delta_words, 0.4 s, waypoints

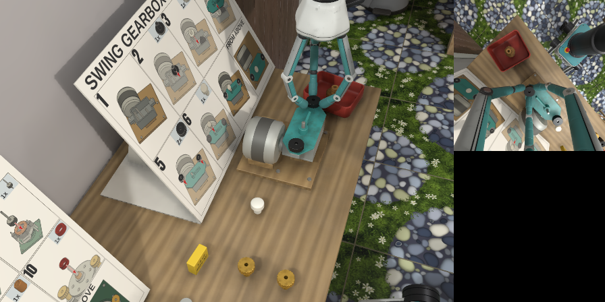R 117 558 610, 0 100 0, -5 0 -100, 22, tips 0 -17 200, 15 8 200, -16 8 200. Camera 648, -5 75 66, 100 6 0

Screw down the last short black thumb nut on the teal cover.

R up 4 ccw 50 open 7t500497499i503501499m497502499
